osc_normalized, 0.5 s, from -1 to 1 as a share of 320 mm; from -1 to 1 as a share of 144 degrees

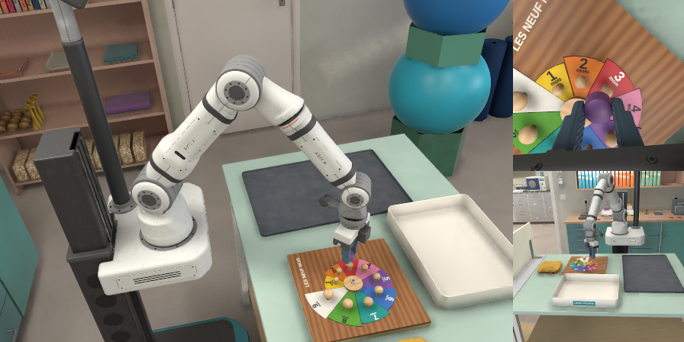R 537 -189 96, 0 1 -100, 73 68 1, 28. Base. Camera 199 -983 1005, 10 80 -59, 98 -18 -6

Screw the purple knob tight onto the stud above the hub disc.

[-0.005, -0.125, -0.076, 0.000, 0.000, 0.000, 0.67, 0.000, 0.000, 0.000]
